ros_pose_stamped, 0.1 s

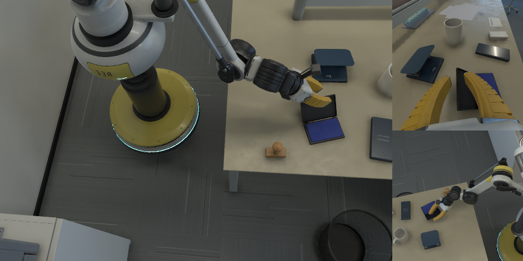R 227 695 70, -19 68 -71, 93 36 11, 35. Camera 752 439 1016, -38 -12 -92, -8 99 -10
pose: {position: {x: 0.2267, y: 0.6947, z: 0.0705}, orientation: {x: -0.503, y: -0.775, z: -0.254, w: 0.286}}
gripper: {position: 0.0346}

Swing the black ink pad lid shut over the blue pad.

pose: {position: {x: 0.2293, y: 0.6946, z: 0.0515}, orientation: {x: -0.503, y: -0.776, z: -0.253, w: 0.286}}
gripper: {position: 0.0339}
